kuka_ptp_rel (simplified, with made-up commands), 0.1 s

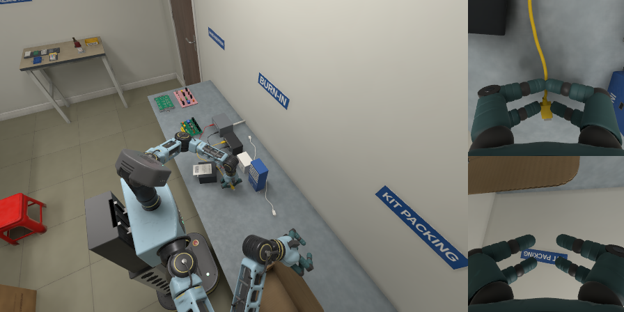R joints 71 92 -38 134 66 -86 -42, 464 -388 393, 77 -28 -58, 24 96 -14, 25, tips 19 -20 109, 19 20 109, -19 20 109, -19 -20 109. L joints 63 41 -77 103 69 -89 -126, 454 149 43, 0 0 -100, 100 -9 0, 0, tips 19 6 108, 19 -7 108, -19 -14 108, -19 14 108. Torso joints 686. Base. Camera 148 -437 1146, 30 55 -78, 89 -46 2

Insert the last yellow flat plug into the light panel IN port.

R: GRIP(25.1)
L: PTP_REL {A1 0.24, A2 -0.84, A3 0.06, A4 -1.14, A5 0.05, A6 -0.12, A7 -0.09}
L: GRIP(0.3)
